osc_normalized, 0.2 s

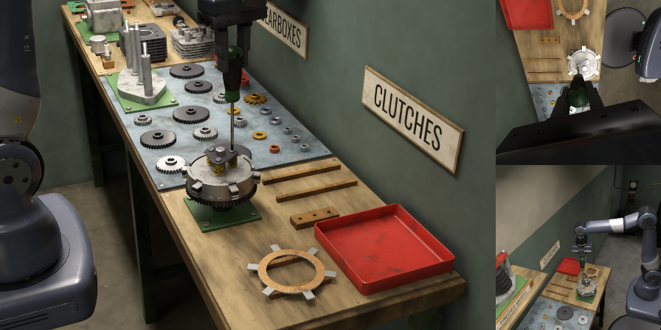R 465 95 303, -1 0 -100, -96 -26 1, 31. Base. Camera 83 -880 715, 33 79 -51, 92 -39 0

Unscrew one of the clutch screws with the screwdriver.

[0.008, 0.001, 0.001, 0.004, 0.002, 0.710, 0.61, 0.000, 0.000, 0.000]
